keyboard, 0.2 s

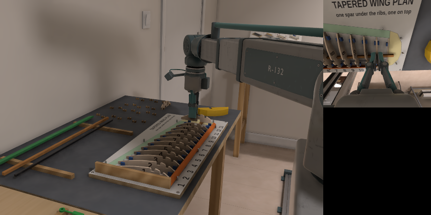R 114 338 1049, 0 100 0, 38 0 92, 3. Camera 397, 1 29 96, 100 -2 0

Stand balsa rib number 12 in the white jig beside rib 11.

> f5 x3
